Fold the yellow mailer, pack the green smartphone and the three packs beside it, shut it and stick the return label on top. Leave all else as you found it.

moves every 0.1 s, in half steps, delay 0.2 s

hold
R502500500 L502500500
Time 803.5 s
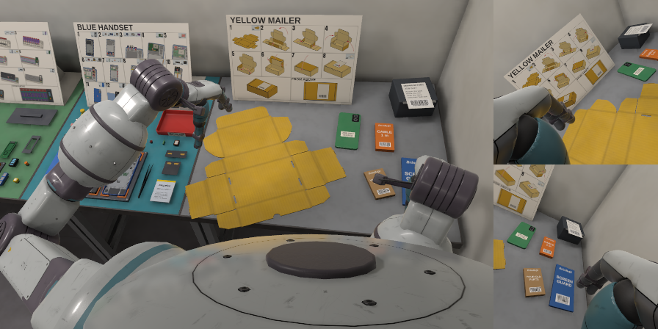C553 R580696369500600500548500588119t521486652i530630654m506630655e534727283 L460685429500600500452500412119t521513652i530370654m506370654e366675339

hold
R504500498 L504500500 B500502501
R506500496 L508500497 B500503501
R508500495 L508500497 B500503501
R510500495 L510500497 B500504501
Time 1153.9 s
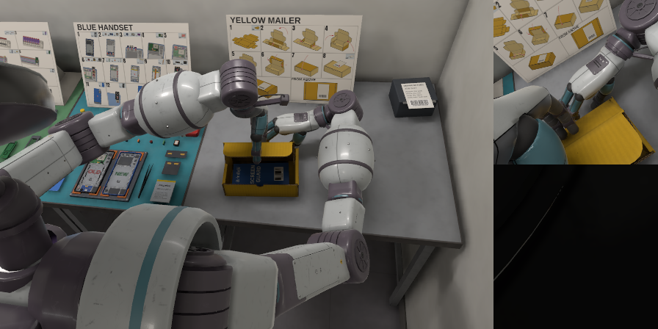C553 R501735447450587502413450504039t521528653i530588655m506588654e533708342 L489702420498595468492467406080t522493653i530395654m506392654e377673413

L497522486522500500500e486460519
L497522486520500500500t499487500i500504500m500502500e492460519
L497520488520500498500e496456518
L497518492514500499500t499488500i500506500e497468512
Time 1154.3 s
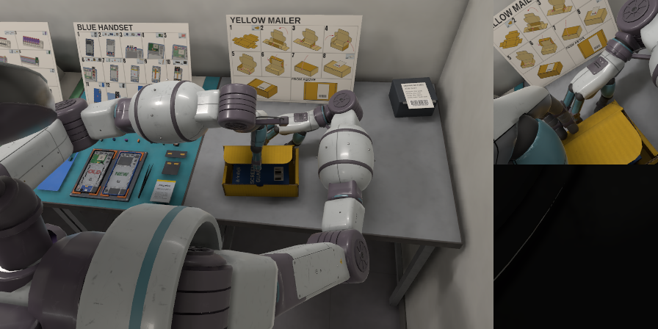C553 R501735447450587502413450504039t521528653i530588655m506588654e533708342 L489705417499599485492485401077t522491653i530394654m506392654e375664418

L498512498e500486504
Lt499487499i500507500m500502500
L498508502498500500500
Lt499486499i500508500m500503500
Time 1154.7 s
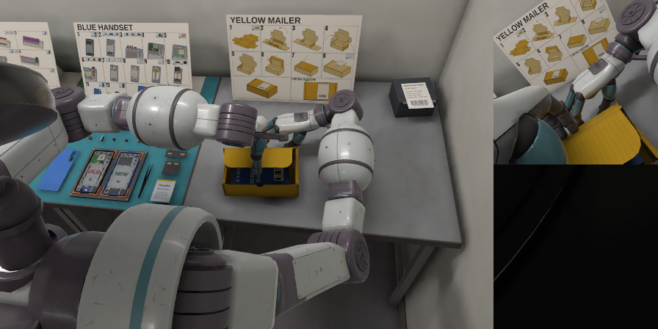C553 R501735447450587502413450504039t521528653i530588655m506588654e533708342 L489707417500600492492493401075t522489653i530395654m506393654e375659419

Lt500485499i500509500m500504500
hold
L498506502492500503500t500491500i500505500m500502500
L498500504482500504500t500499500i500501500m500501500
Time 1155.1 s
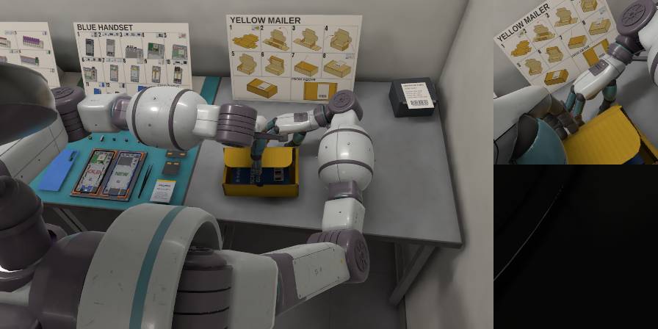C553 R501735447450587502413450504039t521528653i530588655m506588654e533708342 L489707417500600493492493401074t522488653i530395654m506393654e375659419

L498496504476500502500t500501500i500499500m500499500
L498494504474500502500e494496503
L498492504474500502500t500499500i500499500m500499500e497474510
L501490506474500502500t500499500e497468510
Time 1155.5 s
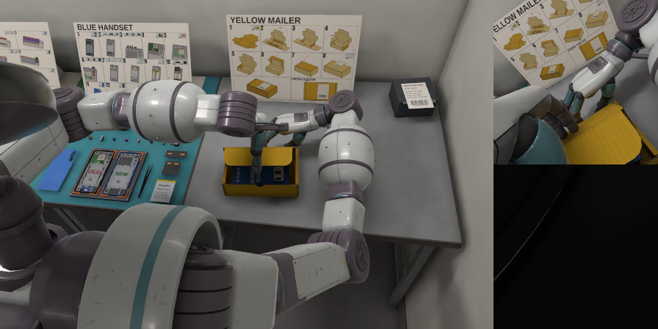C553 R501735447450587502413450504039t521528653i530588655m506588654e533708342 L489705417499598480493480402080t523492653i530392654m506390654e374659420

L500490504476500502500t499487500i499510501m500505500e498484504
L498492502482500502500t500480499i499515500m500508500
L498498500488500501500t499486500i500511500m500507500
Lt500488500i500509500m500506500
